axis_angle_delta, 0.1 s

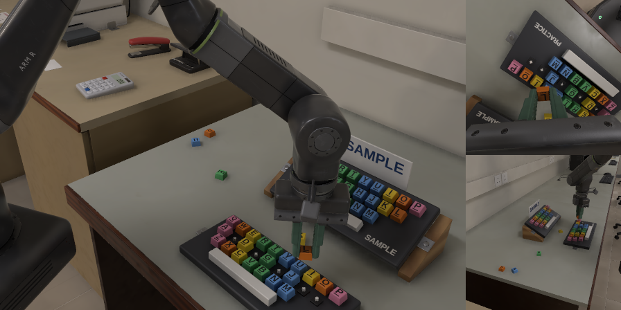R 238 -535 89, 0 0 -100, -26 97 0, 20. Base. Camera -381 -640 654, 79 30 -53, 35 -94 0

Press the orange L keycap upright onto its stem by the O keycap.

position: -2.0 -1.6 -0.5; rotation: -0.01 0.02 -1.00 20.2; gripper: 0.0
